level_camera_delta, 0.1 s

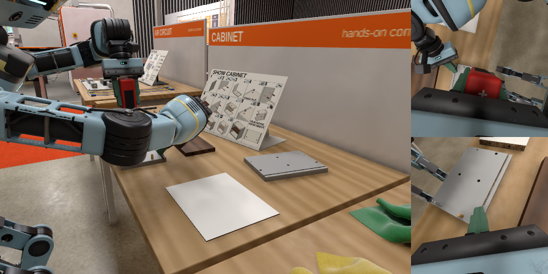R -150 347 843, -61 73 30, 44 0 90, 0. L -225 161 769, 17 94 -30, -88 1 -48, 42. Base. Camera 1139, 0 33 94, 100 -1 0

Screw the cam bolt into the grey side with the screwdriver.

R500506500499500499501 L498505501500500501490 B500500500
